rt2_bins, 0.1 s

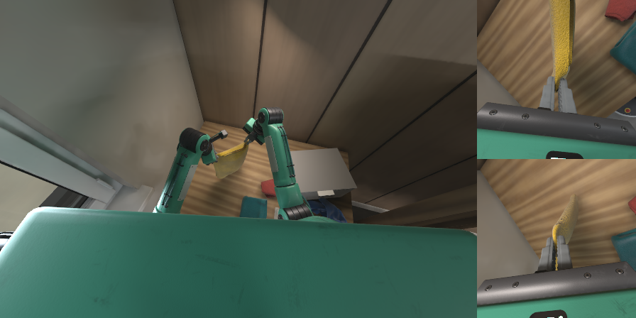R 603 -14 1098, 17 36 -92, -48 -78 -40, 5. L 512 129 1099, 34 -18 -92, -90 -35 -26, 7. Base. Head 3 58. Camera 124 4 1703, 53 3 -85, 5 -100 0

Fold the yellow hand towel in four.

0 124 128 128 131 129 118 255 129 131 128 128 126 122 240 128 128 128 128 128
